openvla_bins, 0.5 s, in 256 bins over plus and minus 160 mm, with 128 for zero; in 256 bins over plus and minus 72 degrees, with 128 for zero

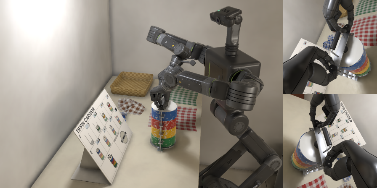R 135 -12 1589, 0 90 44, -82 25 -51, 17, tips 15 30 124, 23 60 125, 6 63 125, -10 43 56, -22 42 51. L 96 56 1450, -1 90 44, 54 38 -75, 15, tips 20 -31 124, 24 -64 126, 4 -60 124, -10 -43 56, -22 -42 51. Base. Camera 954, 0 -90 -44

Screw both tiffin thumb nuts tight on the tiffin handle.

128 128 128 128 128 128 5 128 128 128 128 128 128 128 128 128 128 128 128 128 128 128 128 128 128 128 126 128 0 128 128 128 128 128 128 128 128 128 128 128 128 128 128 128 128 128 128
